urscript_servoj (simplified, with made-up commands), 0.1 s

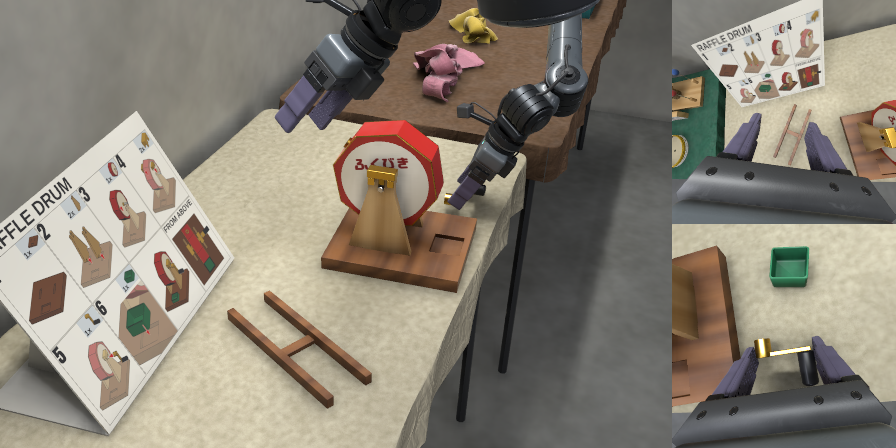R joints -3 40 -83 100 51 -54 -122, 218 -199 34, 47 -12 -87, -28 -96 -2, 76. L joints 83 52 -98 128 -63 -44 -64, 479 189 366, 59 -7 -81, -53 -78 -32, 62. Torso joints 604. Base. Camera 391 1131 814, 4 -84 -54, -100 -5 0
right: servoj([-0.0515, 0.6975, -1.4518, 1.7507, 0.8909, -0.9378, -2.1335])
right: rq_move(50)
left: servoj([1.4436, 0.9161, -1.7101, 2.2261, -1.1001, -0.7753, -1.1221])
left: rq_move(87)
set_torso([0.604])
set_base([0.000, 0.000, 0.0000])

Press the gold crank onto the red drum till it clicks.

right: servoj([-0.0695, 0.8191, -1.4127, 1.8995, 0.7375, -0.8709, -2.0196])
right: rq_move(77)
left: servoj([1.4433, 0.9152, -1.7102, 2.2260, -1.1006, -0.7758, -1.1209])
set_base([0.000, 0.000, -0.0001])
